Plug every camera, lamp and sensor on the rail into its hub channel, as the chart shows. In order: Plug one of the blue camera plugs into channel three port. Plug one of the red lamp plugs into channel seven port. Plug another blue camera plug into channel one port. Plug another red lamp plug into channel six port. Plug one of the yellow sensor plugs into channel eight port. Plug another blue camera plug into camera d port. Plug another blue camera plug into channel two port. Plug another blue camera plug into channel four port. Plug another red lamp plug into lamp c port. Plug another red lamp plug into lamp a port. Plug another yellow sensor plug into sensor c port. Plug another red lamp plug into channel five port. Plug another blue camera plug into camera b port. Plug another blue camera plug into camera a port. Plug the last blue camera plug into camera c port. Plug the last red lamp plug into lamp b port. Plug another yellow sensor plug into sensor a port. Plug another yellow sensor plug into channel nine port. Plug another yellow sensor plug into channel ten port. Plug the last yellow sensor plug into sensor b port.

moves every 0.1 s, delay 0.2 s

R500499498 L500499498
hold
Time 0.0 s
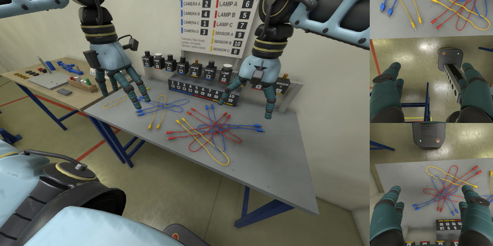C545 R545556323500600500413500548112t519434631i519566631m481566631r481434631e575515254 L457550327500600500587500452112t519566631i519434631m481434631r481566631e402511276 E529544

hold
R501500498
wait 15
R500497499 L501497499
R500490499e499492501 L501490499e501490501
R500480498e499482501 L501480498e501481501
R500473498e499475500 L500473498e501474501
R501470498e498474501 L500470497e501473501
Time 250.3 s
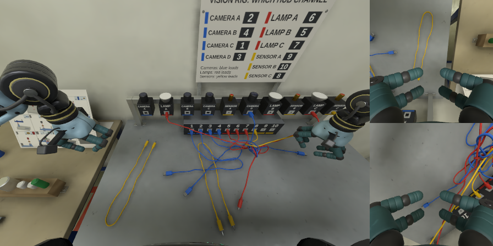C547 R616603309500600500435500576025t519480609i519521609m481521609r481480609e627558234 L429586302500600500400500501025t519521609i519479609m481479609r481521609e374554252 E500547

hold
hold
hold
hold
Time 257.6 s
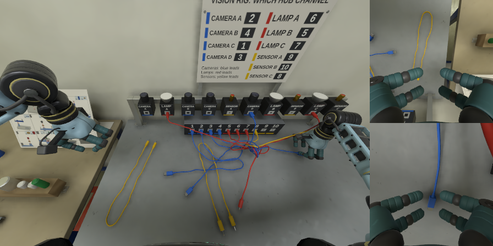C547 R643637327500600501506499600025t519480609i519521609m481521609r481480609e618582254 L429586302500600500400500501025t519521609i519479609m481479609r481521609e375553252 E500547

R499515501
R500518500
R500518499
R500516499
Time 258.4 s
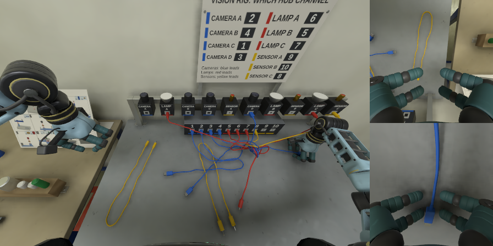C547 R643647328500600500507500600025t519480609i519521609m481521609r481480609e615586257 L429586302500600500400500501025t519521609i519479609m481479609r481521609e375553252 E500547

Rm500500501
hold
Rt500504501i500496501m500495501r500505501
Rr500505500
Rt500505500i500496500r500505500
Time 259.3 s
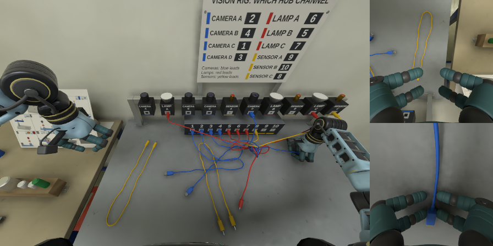C547 R643647328500600500507500600011t519487609i519514608m481515609r481486609e616586257 L429586302500600500400500501025t519521609i519479609m481479609r481521609e375553252 E500547

Rt500505500i500496500r500499500
Rt500505500i500495500m500501500
Rt500505500i500495500
Rt500505500
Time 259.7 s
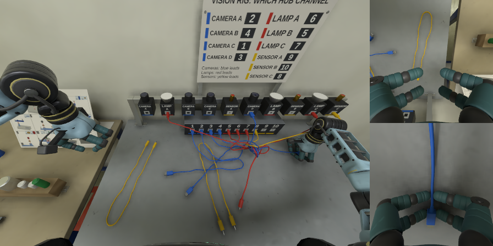C547 R643647328501600500507500600001t518493609i519510609m481515609r481485609e616586257 L429586302500600500400500501025t519521609i519479609m481479609r481521609e375553252 E500547

Rt500502498i500497498m500496498r500504498
Rt500506494i500489491m500488492r500512492
Rt500510490i500483485m500482486r500518486
Rt500512490i500482484m500481485r500518485
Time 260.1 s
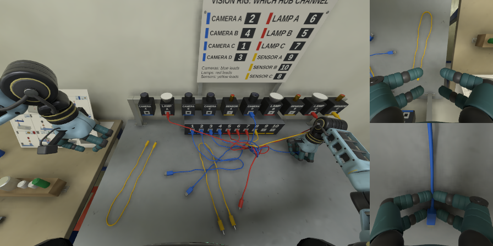C547 R643647328500600500507500600000t518494608i519509608m481514608r481487608e615586257 L429586302500600500400500501025t519521609i519479609m481479609r481521609e375553252 E500547

R500498498i500483486m500482486r500517486
R500493498t500510492i500484486
R500486499
R499480499
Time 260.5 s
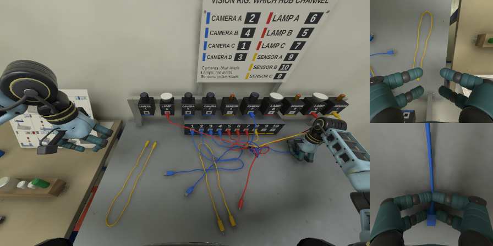C547 R643647328500600500507500600000t519496607i519507607m481513607r481488607e615585256 L429586302500600500400500501025t519521609i519479609m481479609r481521609e375553252 E500547

R499479499
R499482498
R500488499
R499494499
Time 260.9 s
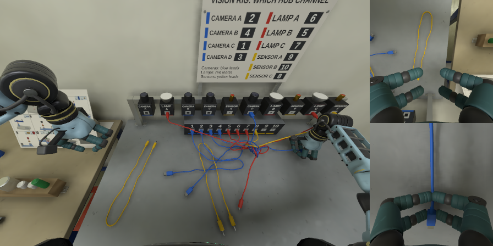C547 R643640328501600500507500600000t519496607i519507607m481513607r481488607e617583256 L429586302500600500400500501025t519521609i519479609m481479609r481521609e375553252 E500547

hold
hold
R494497487500497500500
R488495475500493500500
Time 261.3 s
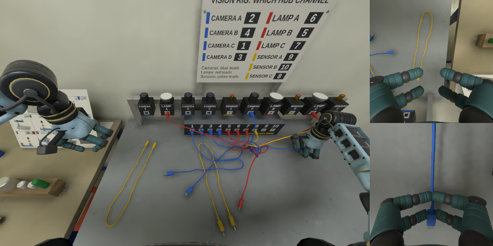C547 R643639328500600500507500600000t519496607i519507607m481513607r481488607e617583255 L429586302500600500400500501025t519521609i519479609m481479609r481521609e375553252 E500547

R480491461501489500500e519486453
R473489453500485501500e517484447
R463483452500481501500e511489449
R453477456499477501500e503499456
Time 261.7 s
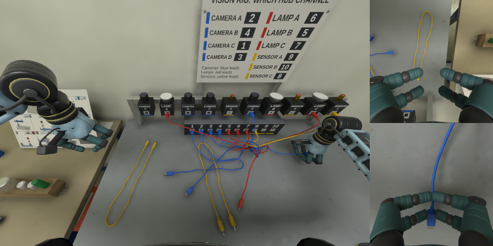C547 R637637317501600501496499600000t519496607i519507607m481513607r481488607e623579241 L429586302500600500400500501025t519521609i519479609m481479609r481521609e375553252 E500547

R445471464499474501500
R441467471499472500500
R438465477498472500500
R437465481498471501500
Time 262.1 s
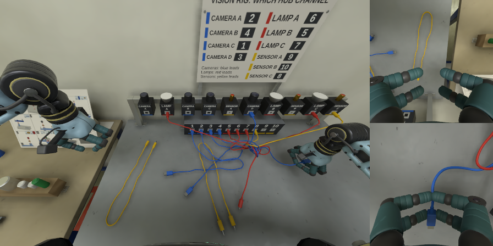C547 R619628304501600502466499594000t519496607i519507607m481513607r481488607e623580227 L429586302500600500400500501025t519521609i519479609m481479609r481521609e375553252 E500547

R435468485498470501500
R433471490499469501500
R435477494499470501500
R440482498499473501500
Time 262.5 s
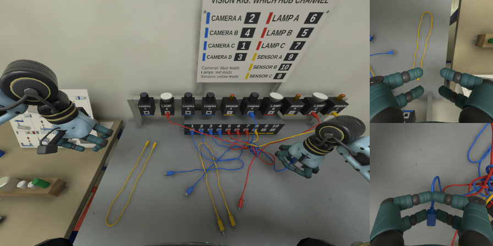C547 R595616299502600501435500576000t519496607i519507607m481513607r481488607e624576230 L429586302500600500400500501025t519521609i519479609m481479609r481521609e375553252 E500547

R446485500499476501500e503391540
R446485502499476502500
R435486504499473502500
R428486509500473503500
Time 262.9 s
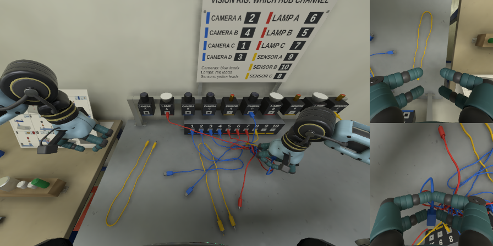C547 R576610299503600500414502551000t519496607i519507607m481513607r481488607e625542244 L429586302500600500400500501025t519521609i519479609m481479609r481521609e375553252 E500547

R426488514500475503500
R428490521500478503500
R430491525500481503500e445481553
R431492528500484503500e447492548
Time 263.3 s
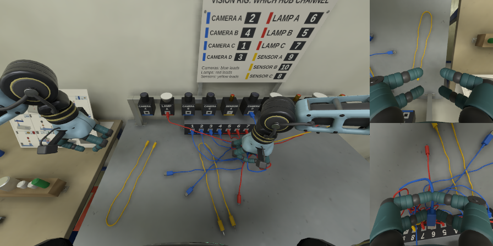C547 R551606304503600500403503523000t519496607i519507607m481513607r481488607e608519266 L429586302500600500400500501025t519521609i519479609m481479609r481521609e375553252 E500547

R433493527500485503500e460518548
R445494522500488503500e477540544
R461495516501492503500e491551535
R479497510501496502500e499540521
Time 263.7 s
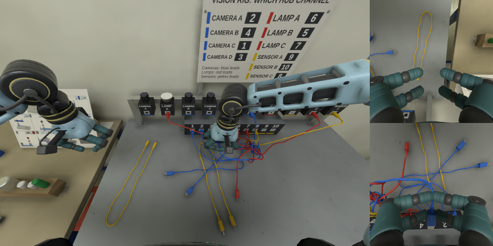C547 R528604313502600499400502504000t519496607i519506607m481513607r481488607e592522283 L429586302500600500400500501025t519521609i519479609m481479609r481521609e376553252 E500547

hold
hold
hold
hold
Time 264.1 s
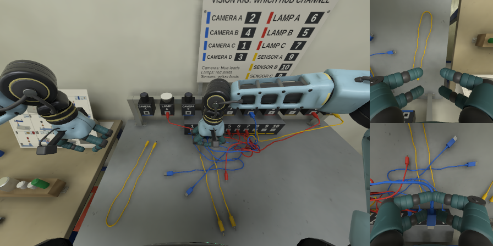C547 R522603316501600500400501500000t519496607i519506607m481513607r481488607e591532288 L429586301500600500400500501025t519521609i519479609m481479609r481521609e375553251 E500547

hold
R512498495500501500500e508492492
R525496488500502500500e517482481
R543492480501504500500e530474466
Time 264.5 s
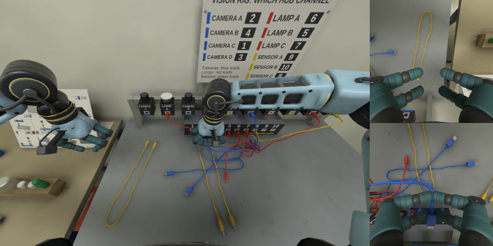C547 R523603316501600500400501501000t519496607i519506607m481513607r481488607e593532288 L429586301500600500400500501025t519521609i519479609m481479609r481521609e376553251 E500547

R556490474500506500500e541480455
R566490473500507500500e547489446
R569492476499508500500
R571494481499508500500
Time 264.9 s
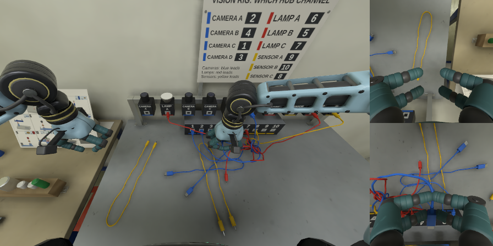C547 R541600308500600501400500507000t519496607i519506607m481513607r481488607e606525273 L429586301500600500400500501025t519521609i519479609m481479609r481521609e375553252 E500547

R571495485499508499500
R568496488499507499500
R561497490499506498500
R547499493499505498500
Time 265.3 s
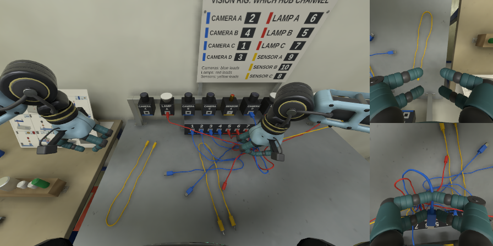C547 R566598303499600501401499516000t519496607i519506607m481513607r481488607e623537251 L429586302500600500400500501025t519521609i519479609m481479609r481521609e375553252 E500547

R532499495499504498500
R517500497
hold
hold
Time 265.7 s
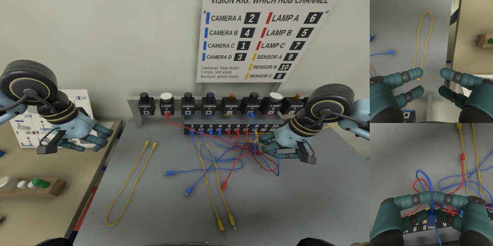C547 R579598301499600501402499521000t519496607i519506607m481513607r481488607e627549241 L429586302500600500400500501025t519521609i519479609m481479609r481521609e375553252 E500547

hold
R500499498500500499500
hold
R500499499
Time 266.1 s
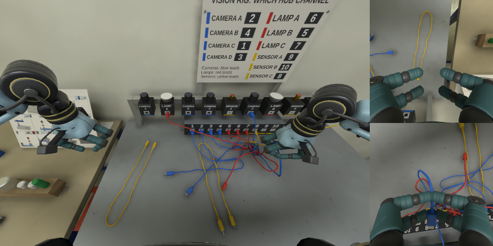C547 R579598301500600500402500521000t519496607i519506607m481513607r481488607e627549241 L429586302500600500400500501025t519521609i519479609m481479609r481521609e375553252 E500547

hold
Re499493500
Re498488500
Re498485499
R505507498
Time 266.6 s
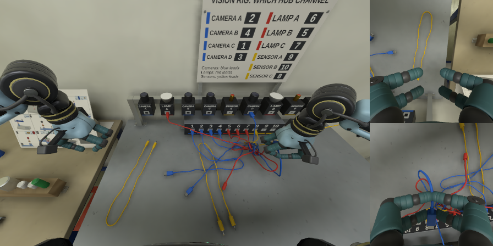C547 R579598301501600500402501521000t519496607i519506607m481513607r481488607e627547241 L429586302500600500400500501025t519521609i519479609m481479609r481521609e375553252 E500547

R512519497500501500500
R521536495500502500500
R529551494500503500500
R517552494
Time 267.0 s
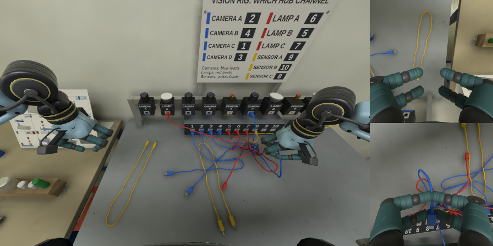C547 R582602301500600500402500522000t519496607i519506607m481513607r481488607e628555239 L429586302500600500400500501025t519521609i519479609m481479609r481521609e375553252 E500547

R494543494500499499500e497521497
R474525497501496499500e501488514
R467509499501495499500e498500521
R466499500500495500500e491525523
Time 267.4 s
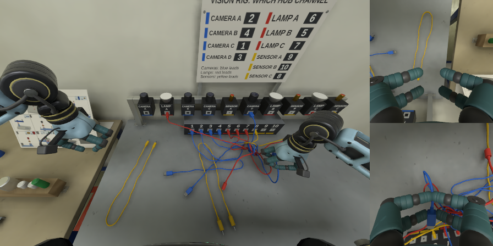C547 R585619299500600500403500523000t519496607i519506607m481513607r481488607e626568237 L429586302500600500400500501025t519521609i519479609m481479609r481521609e375553252 E500547

R465496501500495500500
R460492503500494500500e480541533
R449485508501492500500e474532549
R437478512500490501500e468519564
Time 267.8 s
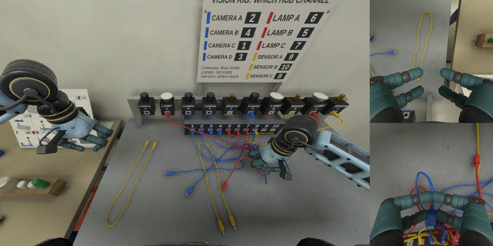C547 R573619300501600500401501517000t519496607i519506607m481513607r481488607e622578246 L429586302500600500400500501025t519521609i519479609m481479609r481521609e375553252 E500547

R431473515500490500500e463505572
R430473517500491500500e455499571
R432475522501493500500e448495566
R434479526e445492558
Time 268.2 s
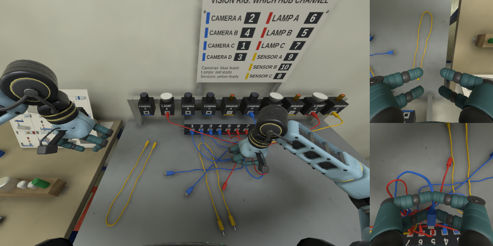C547 R551612304501600500400501506000t519496607i519506607m481513607r481488607e609583270 L429586302500600500400500501025t519521609i519479609m481479609r481521609e375553252 E500547

R439483529e446488548
R447487526e453486536
R461491520t500511491e468484524
R476494513e482485514
